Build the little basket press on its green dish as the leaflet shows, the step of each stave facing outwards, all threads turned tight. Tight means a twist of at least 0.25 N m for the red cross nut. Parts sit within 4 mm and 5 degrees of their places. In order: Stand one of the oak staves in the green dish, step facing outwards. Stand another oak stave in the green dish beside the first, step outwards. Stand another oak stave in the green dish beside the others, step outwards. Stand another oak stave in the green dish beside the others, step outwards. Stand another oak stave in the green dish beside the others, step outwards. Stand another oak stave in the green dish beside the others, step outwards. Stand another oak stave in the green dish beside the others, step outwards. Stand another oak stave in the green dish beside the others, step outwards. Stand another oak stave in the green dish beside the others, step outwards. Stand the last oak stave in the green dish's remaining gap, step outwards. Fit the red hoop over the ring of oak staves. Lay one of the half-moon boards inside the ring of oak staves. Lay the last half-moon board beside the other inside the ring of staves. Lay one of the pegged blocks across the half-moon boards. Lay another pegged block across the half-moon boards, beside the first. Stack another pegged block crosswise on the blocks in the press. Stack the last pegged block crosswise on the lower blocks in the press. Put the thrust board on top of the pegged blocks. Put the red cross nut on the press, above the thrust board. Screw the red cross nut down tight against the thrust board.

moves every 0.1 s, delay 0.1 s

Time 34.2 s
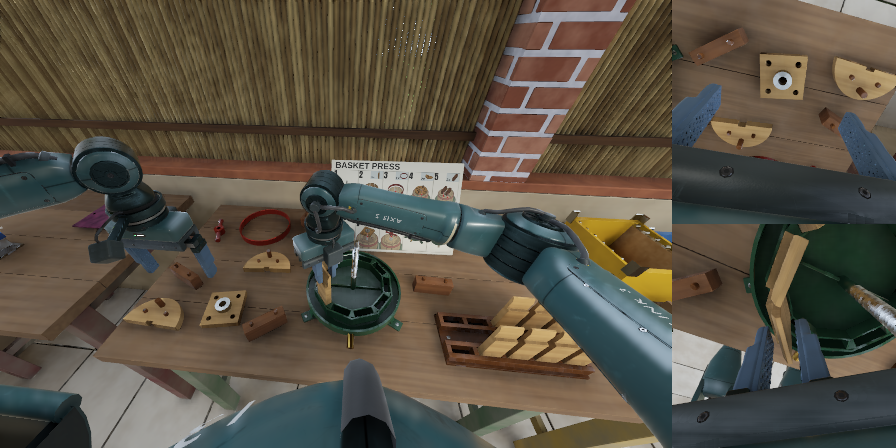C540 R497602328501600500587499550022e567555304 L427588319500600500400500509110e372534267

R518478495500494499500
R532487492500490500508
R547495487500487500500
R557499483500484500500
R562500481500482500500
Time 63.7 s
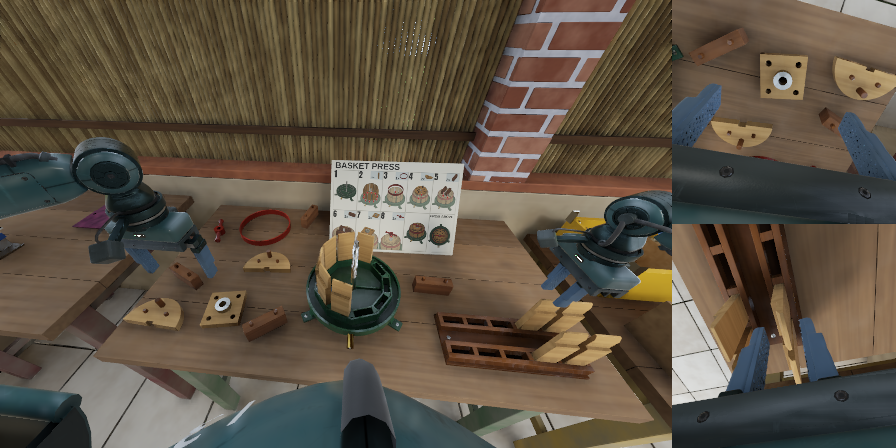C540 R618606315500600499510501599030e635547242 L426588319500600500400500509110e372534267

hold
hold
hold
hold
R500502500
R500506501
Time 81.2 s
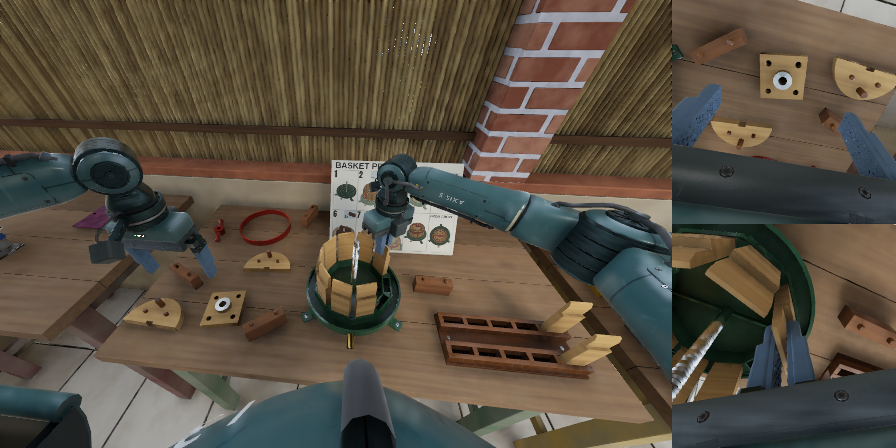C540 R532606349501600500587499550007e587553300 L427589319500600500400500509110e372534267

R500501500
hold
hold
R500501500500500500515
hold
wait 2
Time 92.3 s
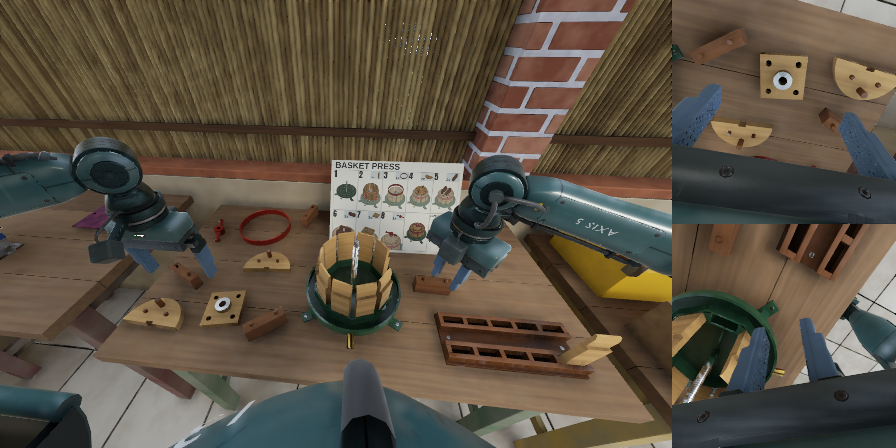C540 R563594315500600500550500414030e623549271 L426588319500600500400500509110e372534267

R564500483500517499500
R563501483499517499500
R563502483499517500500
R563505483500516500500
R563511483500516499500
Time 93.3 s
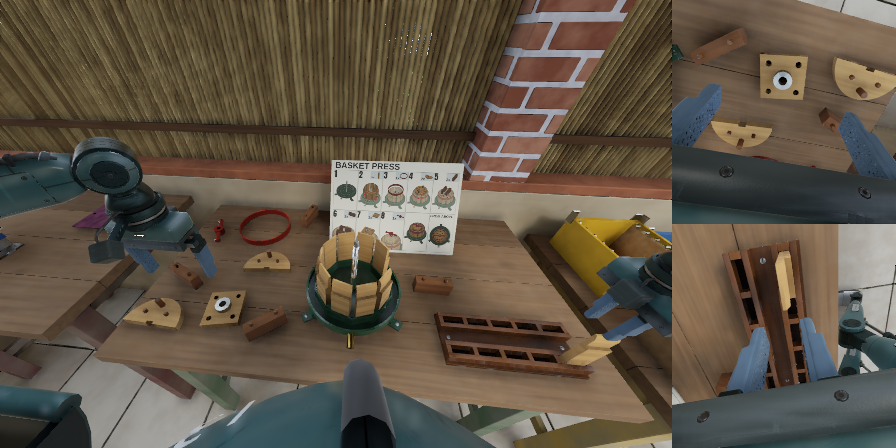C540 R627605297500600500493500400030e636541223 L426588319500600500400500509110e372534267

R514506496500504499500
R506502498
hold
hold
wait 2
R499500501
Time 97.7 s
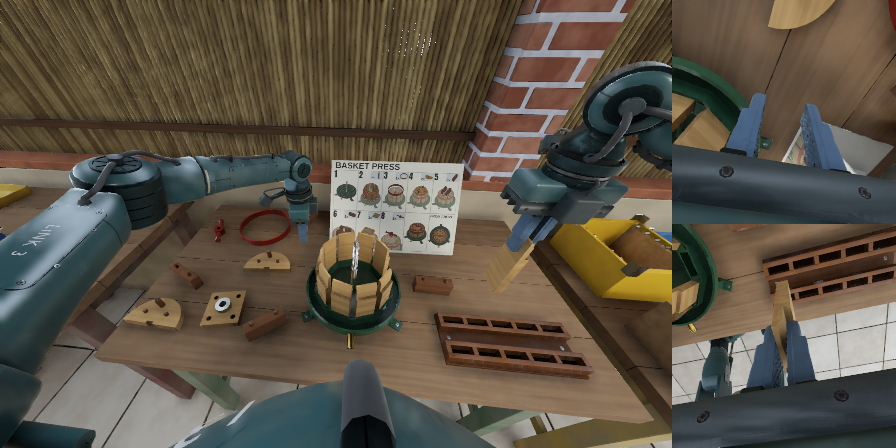C540 R577568314501600500600499490007e627536264 L477614371501600500492500600035e429542315

R500500500
hold
B501501500
B502505500
B504512500
B507518500
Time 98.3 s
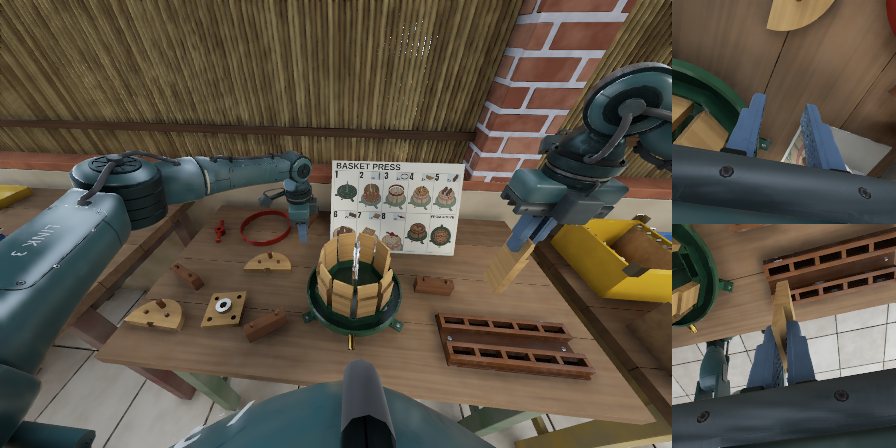C540 R577568314501600500600499490007e627536264 L477614371500600500492500600035e429542315

B510523500
B511527500
B512530500
B513533500
B514534500
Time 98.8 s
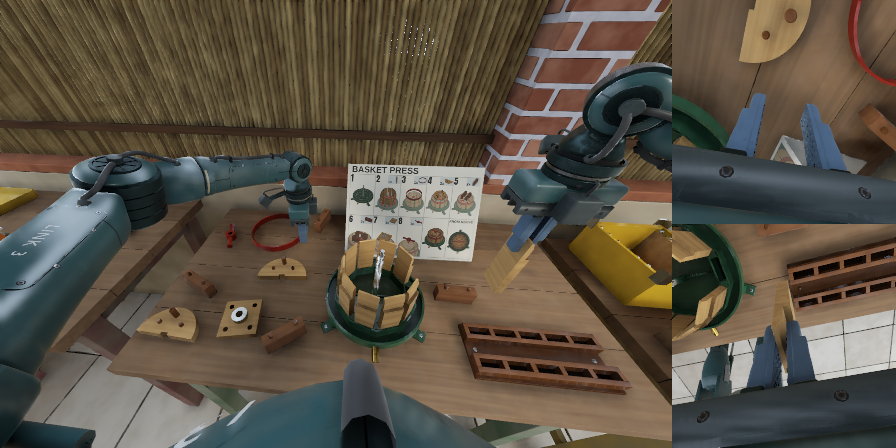C540 R577568314501600500600499490007e627536264 L477614371501600500492500600035e429542315

B515534500
B515534500
B513533500
B512530500
B511526500
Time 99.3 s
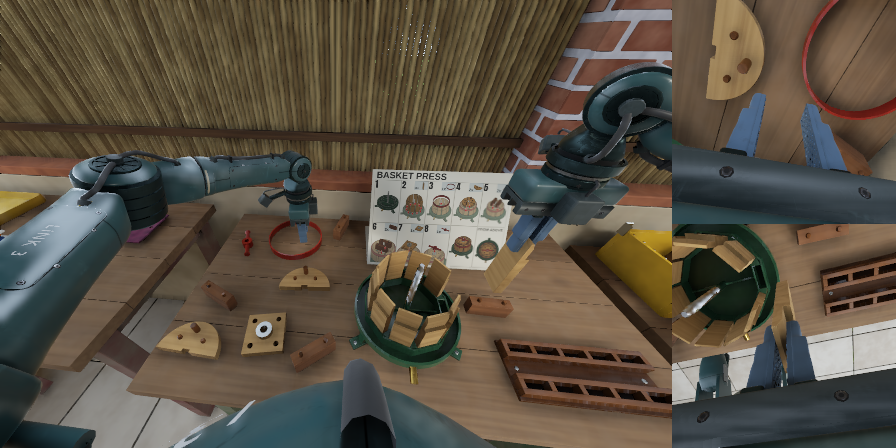C540 R577568314501600500600499490007e627536264 L477614371501600500492500600035e429542315

B509522500
B506517500
B504511500
B502505500
hold
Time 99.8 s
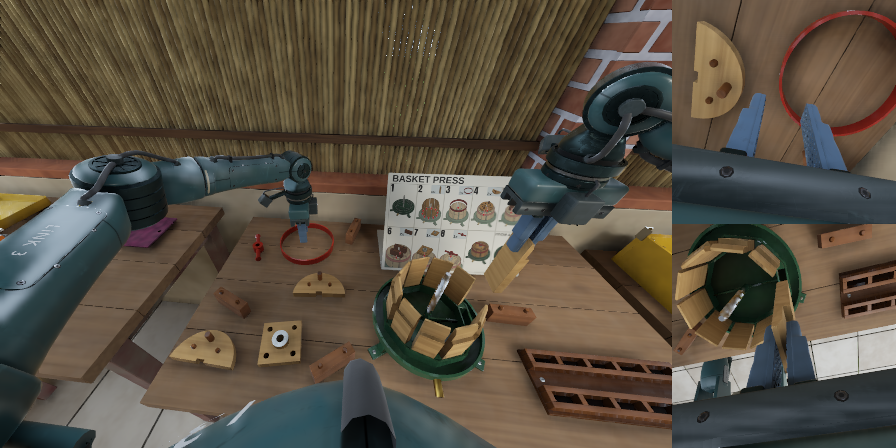C540 R577568314502600500600498490007e627536264 L477614371501600500492500600035e429542315

hold
hold
hold
R499505501 L498506501
R498511501 L497513502
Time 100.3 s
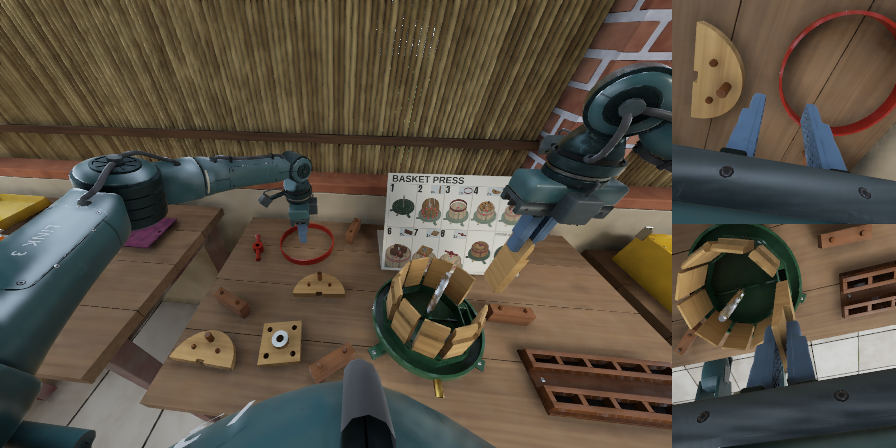C540 R577569315501600500600499490007e627536264 L477614371501600500492500600035e429542315

R498520500 L498522501
R499529500 L500527501
R500538500 L500524500
R500543500 L500516500
R500540499 L500507500
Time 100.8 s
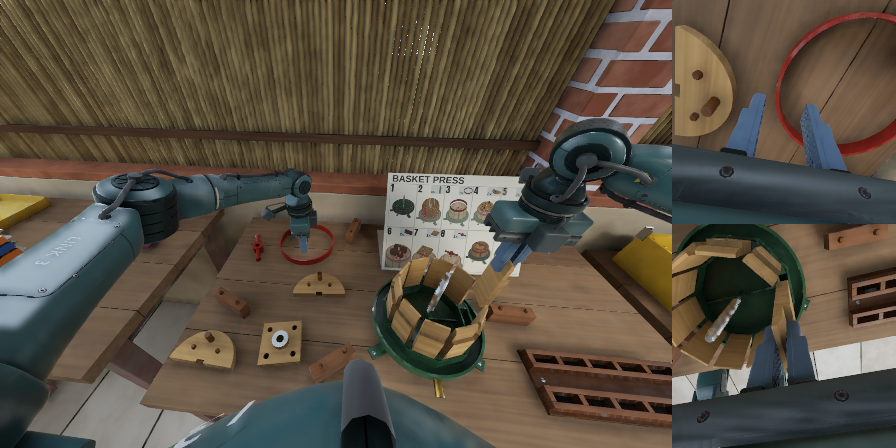C540 R577586315501600500600499490007e628543263 L476626371501600500492500600035e431549315

R500534499 L500502500
R500524500
R500513500
R500505500
hold
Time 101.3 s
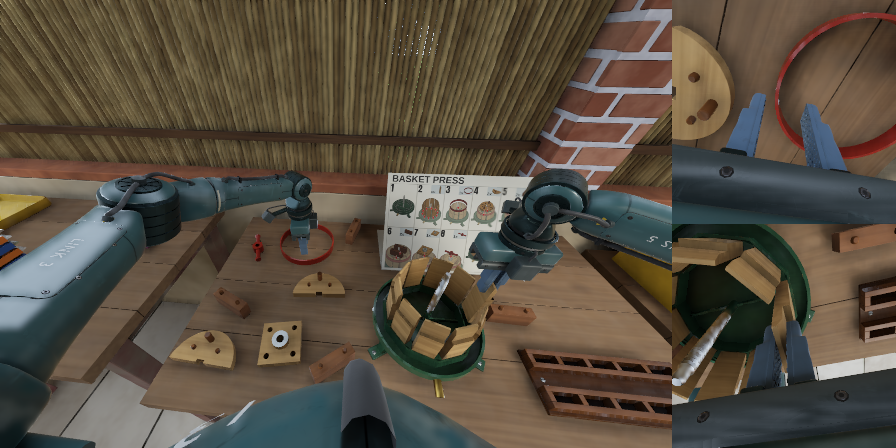C540 R577597315502600500599498490007e629547261 L476627371501600500492500600035e431549315

hold
hold
R500500500
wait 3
R500500499
R499500497
R498501497499501501500
R499503499
R500505500
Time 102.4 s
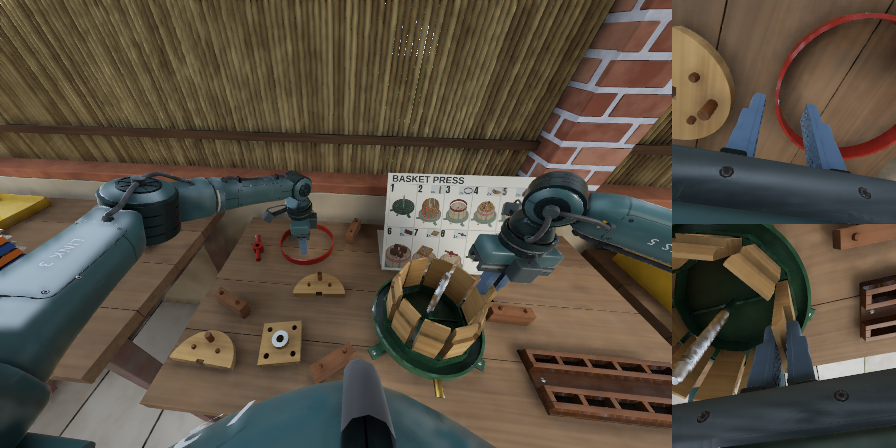C540 R576598314501600499599499489007e629547261 L476627371501600500492500600035e431549315

R500506500
R500505500
R500505500
R500506500
R500505500
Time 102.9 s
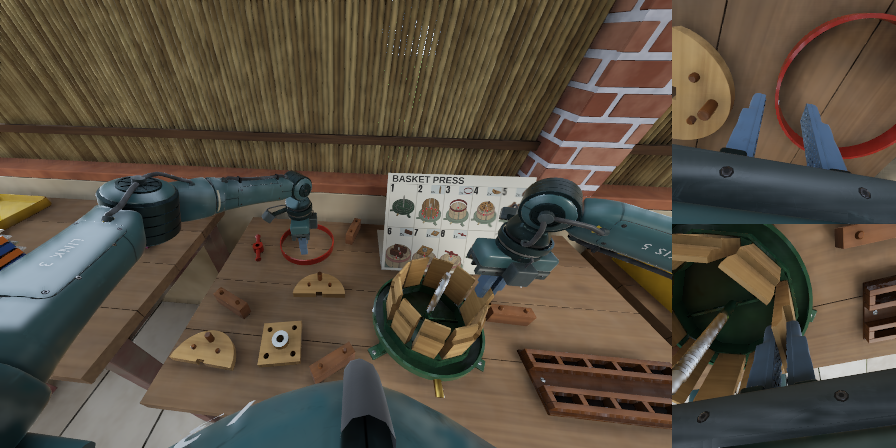C540 R576601314501600500599499489007e629548261 L476627371501600500492500600035e431549315

R500505500
R500505500
R500505500
R500505500
R500505499
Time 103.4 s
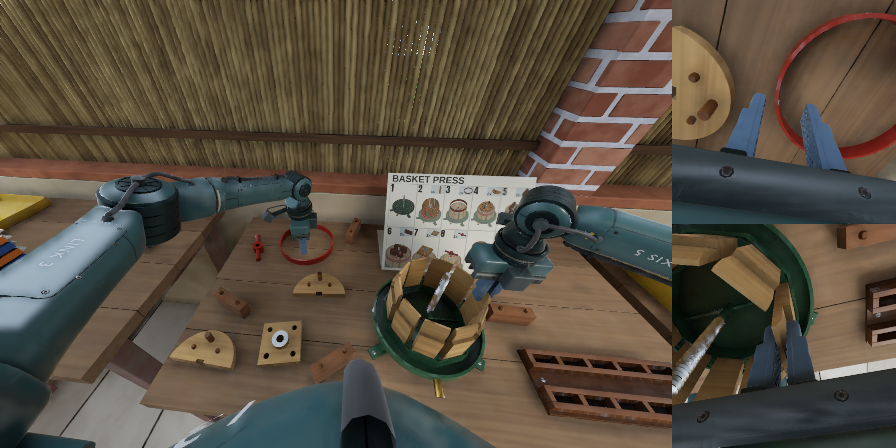C540 R577604314501600499599499489007e629549261 L476627371501600500492500600035e431549315

R500505499
R500505500
R500505500
R499504500
hold
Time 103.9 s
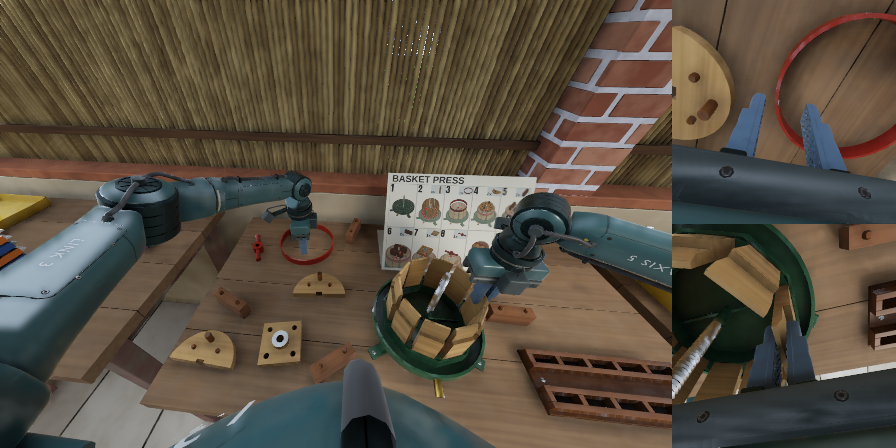C540 R577606314501600499599499489007e628550261 L476627371501600500492500600035e431549315

hold
R500502499
hold
L500502498
L501506496500500501500
L501513496
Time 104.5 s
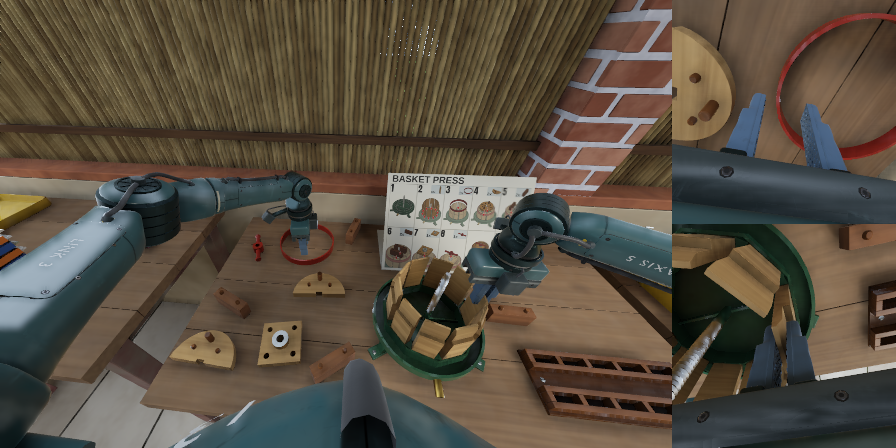C540 R577606314501600500599499489007e628550261 L476628370500600500492500600035e431550315

L501521498
L500526499e508512500
L501527500
L501522500
L500516500
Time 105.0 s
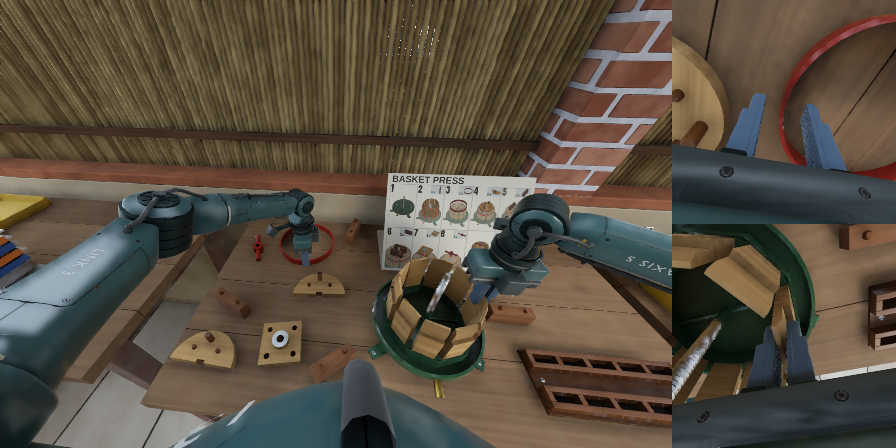C540 R577607314501600500599499489007e628550261 L477641370500600500492500600035e435557315

L500508500
L500503500
hold
L500500501500500500466
hold
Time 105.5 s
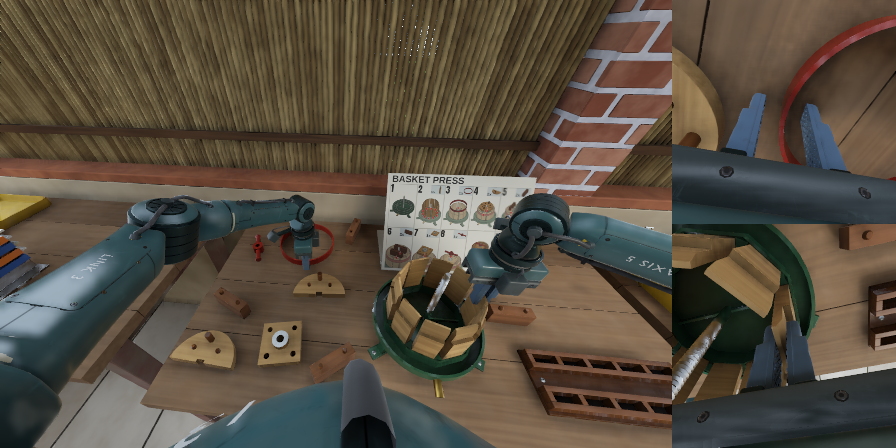C540 R577607314501600500599499489007e628550261 L476643370500600500492500600029e436558314

L500500500
hold
hold
hold
hold
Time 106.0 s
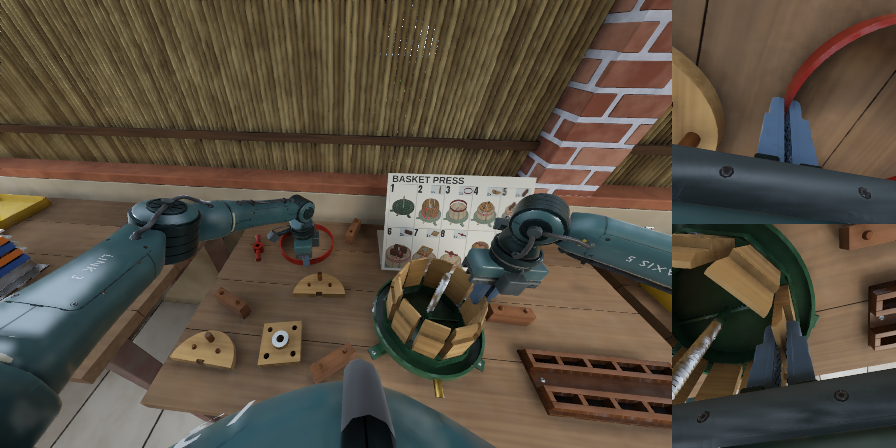C540 R577607314501600499599499489007e628550261 L476643370500600500492500600003e436558314

hold
R500500500
hold
hold
hold
R500500500500500500515
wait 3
R500498500 L500498500
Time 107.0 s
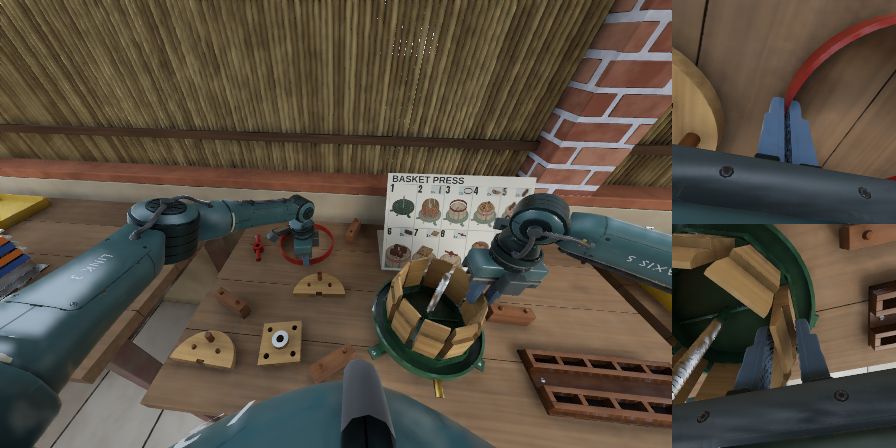C540 R577607314501600499599499489022e628550261 L476643370500600500492500600003e435558314

R500494500 L500494500
R500486499 L500485500
R501473498 L501474500
R505466495 L501464501
R513468488 L501457500
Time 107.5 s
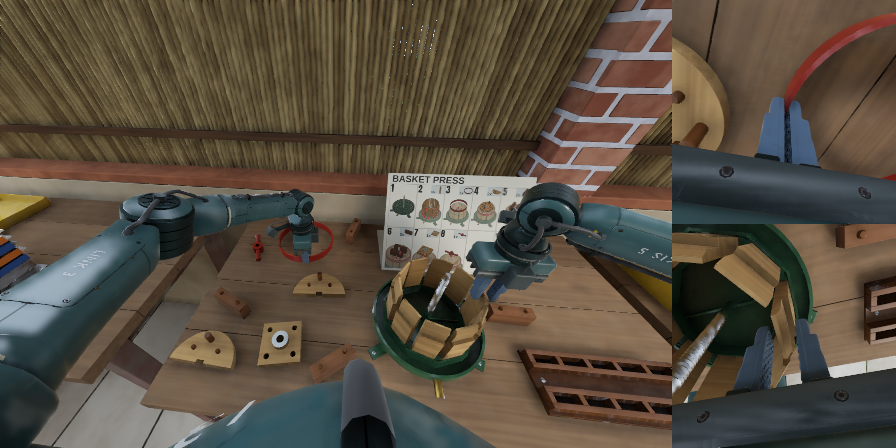C540 R577598313501600500599499489022e629546260 L477635369500600499492501600003e432553315

R524475479 L503455498501503500500e489474501
R535486468 L510455492500509500500
R541495462 L518455484500516500500
R541499462500500500500 L528455475499525500500e501474500
R534500468 L534455469498531501500e509475501
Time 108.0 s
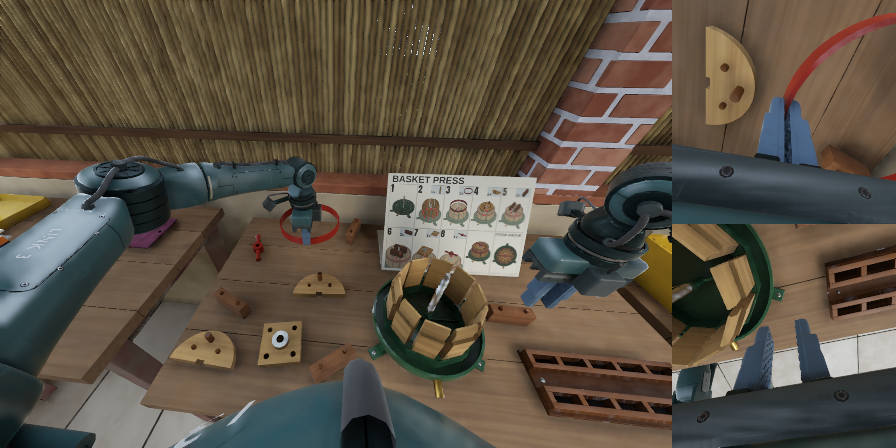C540 R593589298500600500599500489022e636542234 L482611364500600498510502599003e429539315

R523500478 L538456466498534501500e515475501
R513500488500500500500 L539457465498535501500e518476500
R505500495 L539456464498536501500e523478500
L540457464498536501500e528479499
L540462464499536501500e529480497
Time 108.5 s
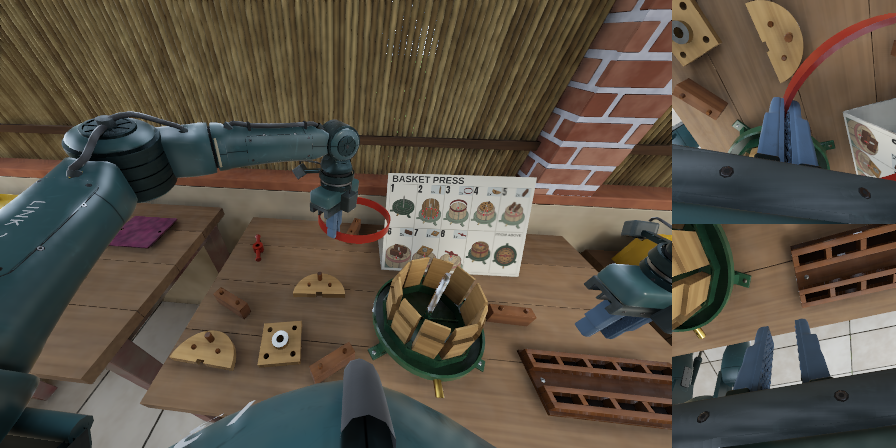C540 R602589289500600500599500489022e636540223 L503587345494600494570509571003e441527315

L540471465499536501500e532485496
L540485465499536502500e536493496
L538501467500533502500e536500496
L533516471500529501500e529505496
L526522478500523500500
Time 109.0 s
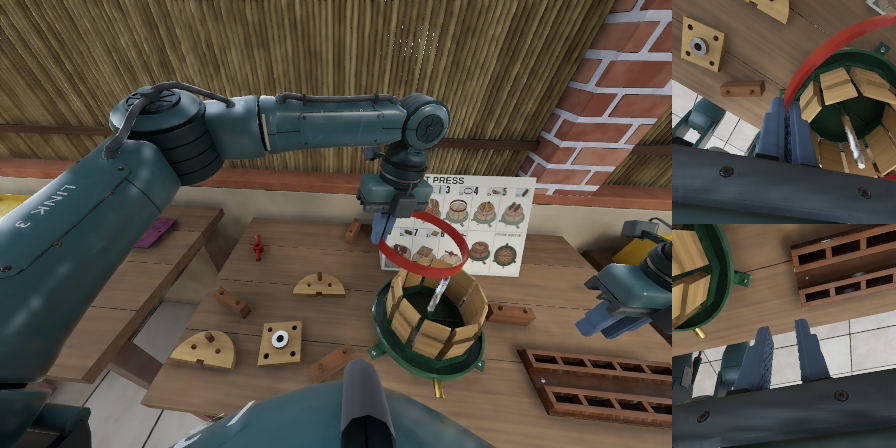C540 R602589289500600500599500489022e636540223 L525579326485599499598515511003e461524313

R500500500 L517518486500515500500
L509511493500508499500
L503504497
L501500499
hold
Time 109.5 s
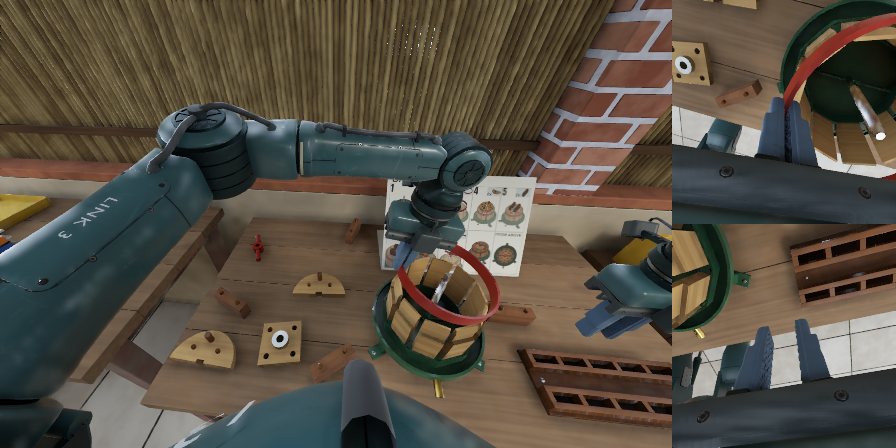C540 R602589289500600500599500489022e636540223 L531586320484599502598516491003e466527312

hold
L500499499499500498500
L501499498
L502499498500499497500
L502499497500499497500
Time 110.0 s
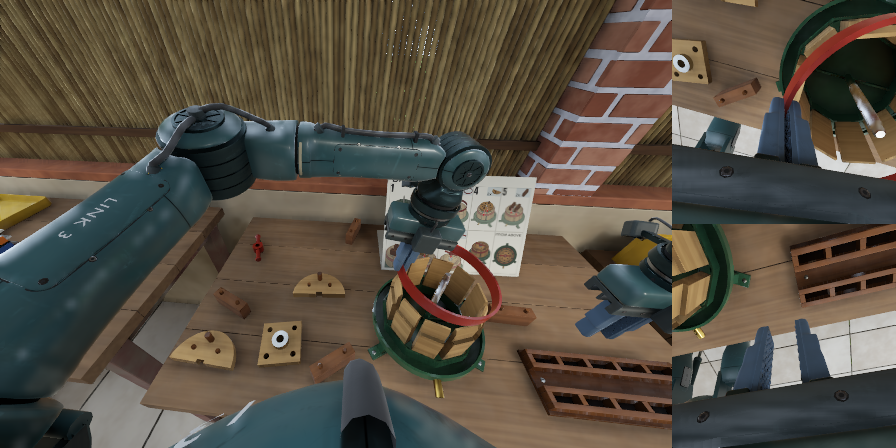C540 R602589289500600500599500489022e636540223 L532586320486599501599514491003e465527313

L501500497500499497500
L501502499
L501503500
L501504500
L500504500
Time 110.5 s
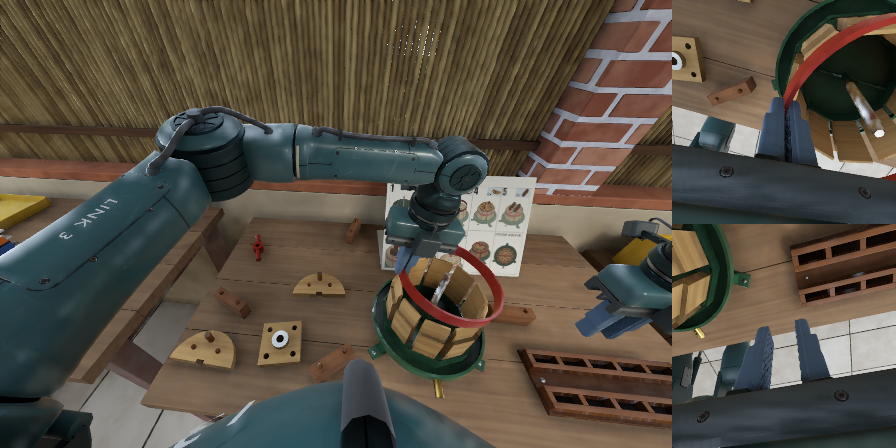C540 R602589289500600500599500489022e636540223 L532588319487599501599513492003e465528313

L500504500
L500504500
L501504499
L501504499
L500504500
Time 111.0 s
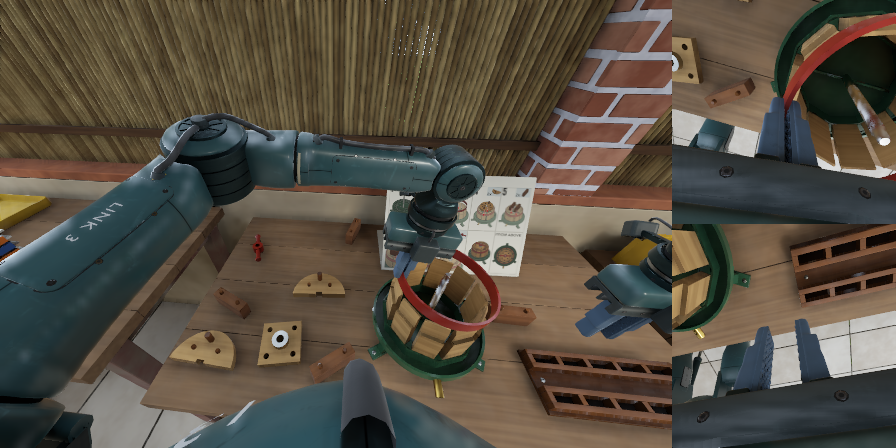C540 R602589289500600500599500489022e636540223 L532591319487599501599513492003e465530313

L500504500
L500504500
L501504500
L501504500
L500504500
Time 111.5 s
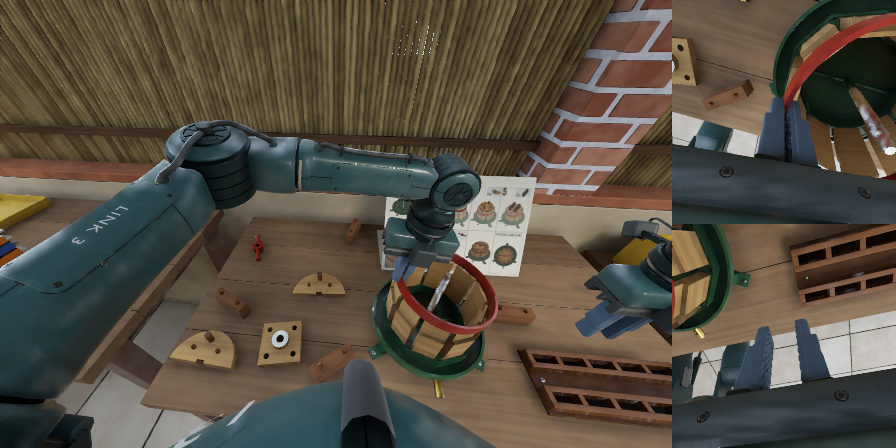C540 R602589289500600500599500489022e636540223 L532594319487599501599513492003e465532313

L500504500
L500504500
L501504500
L501504500
L501503500e501499500
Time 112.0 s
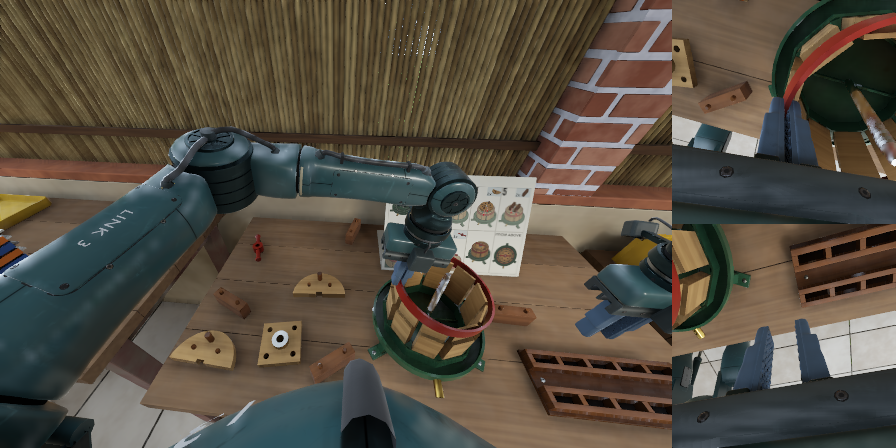C540 R602589289500600500599500489022e636540223 L532597319487599501599513492003e465533314

L500503500e501498500
L500504500
L500504499
hold
hold
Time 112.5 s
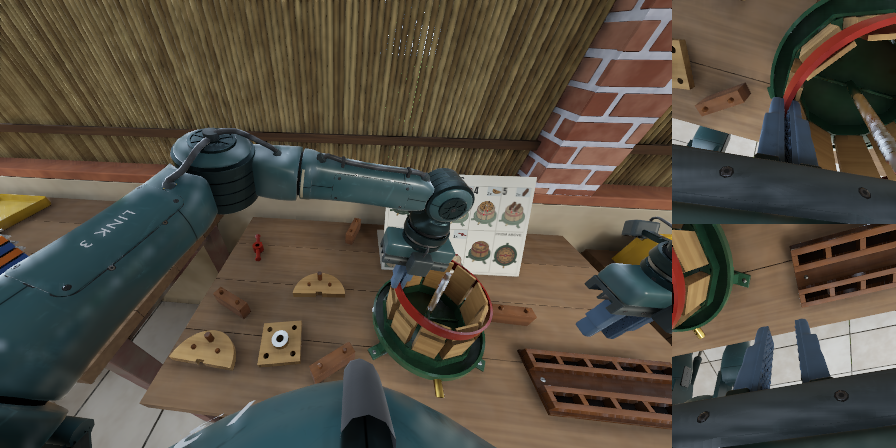C540 R602589289500600500599500489022e636540223 L532599319487599501599513492003e465533313

L500500500500500500511
hold
hold
hold
L500498500
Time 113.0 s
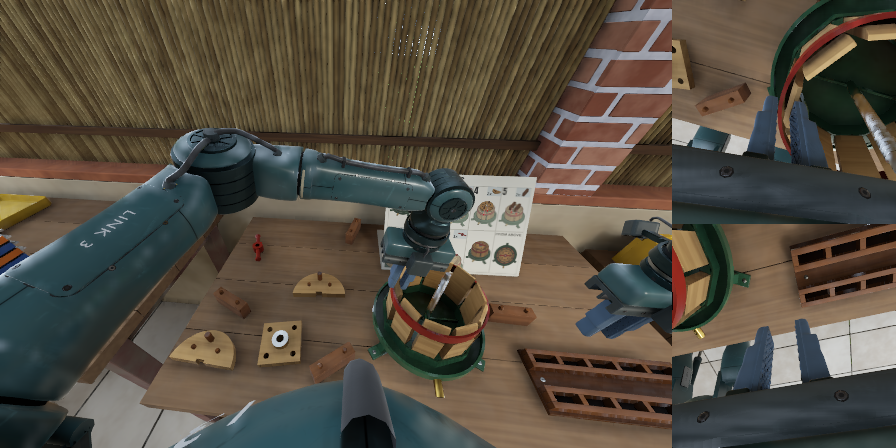C540 R602589289500600500599500489022e636540223 L532599319487599501599513492014e465533313

L500493500
R498499501500498500518 L496486500
R492498504500495500500 L487478500500499499500
R482497509500489500500 L473477500499497499500
R469495516500480500500 L458484501499496499500
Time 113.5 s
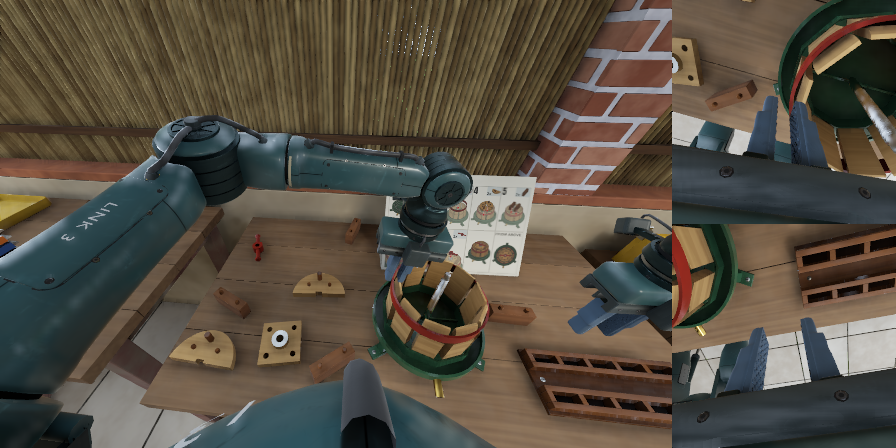C540 R598588291500600500600500498040e636541228 L526590319488599501599512494014e458529315

R458492522500472500500 L446493501500495498500e443493504
R449491527500466500500 L438498500500494498500e435493499
R444491528500463500500e483501568 L434500500500494498500e433498493
R442492529500463500500e476500567 L433501500500494498500e431502486
R443494529501463501500e470500564 L433500500499494498500e432502479
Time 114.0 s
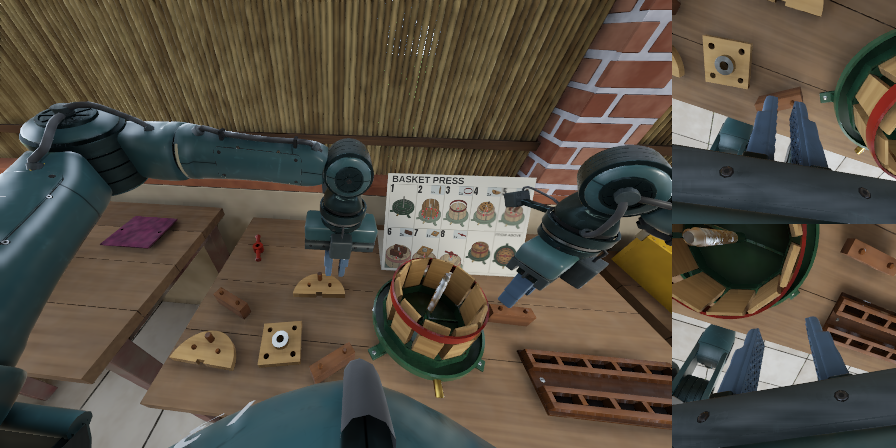C540 R571584306501600500582500558040e629543261 L493589319493600500600507504014e423527312

R442496529501462501500e464501560 L433500500499494499500e433503472
R443499529501462501500e459501555 L435500500500494499500e437505466
R442502529500462500500e455501550 L434501500500494498500e441507459
R442507529501462500500 L434501500500494498500
R443517529501462501500 L434500500500494498500
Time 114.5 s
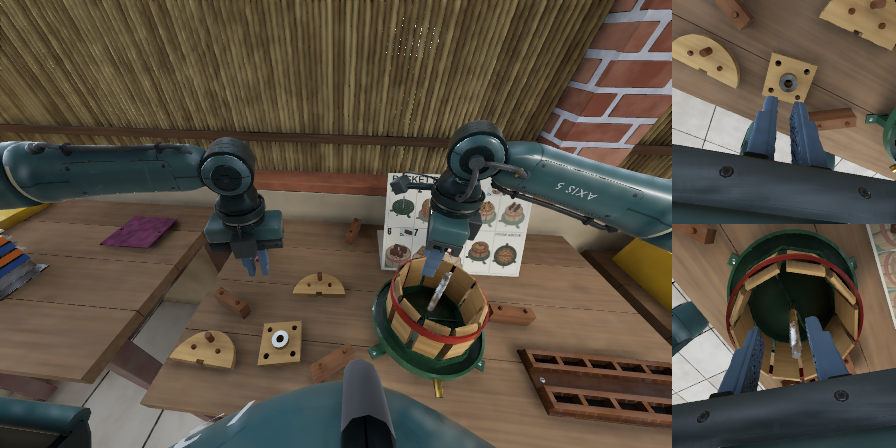C540 R540584322501600500522500598040e605543290 L456589319497600500599503516014e388531292

R443529529501462501500 L437499500500494499500
R443540530501462501500 L443500500500494499500
R443547530501462501500 L453501501500496499500
R443552529501462501500 L467500501500497500500
R445551528501464501500 L482500500500498500500
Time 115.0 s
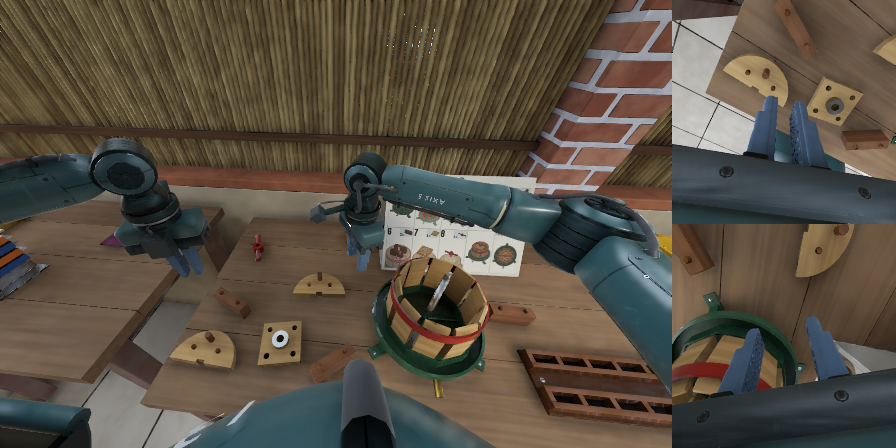C540 R508605339500600499451501587040e574552304 L428589319500600500597500525014e373537269

R451546526501468501500 L493500500
R461537521502474501500
R474526514502482501500
R486515509501490500500
hold
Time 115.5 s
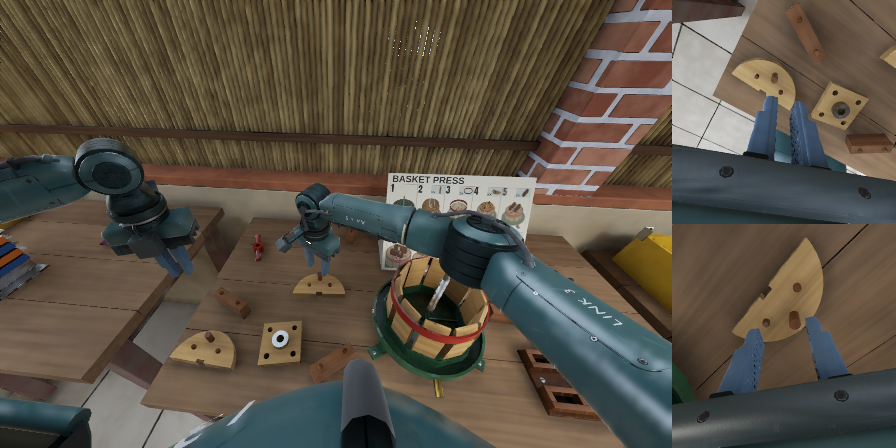C540 R489622348500600499419501559040e548559303 L426589319500600500597500525014e372537267

hold
R501500501501500501500
hold
hold
R501503503
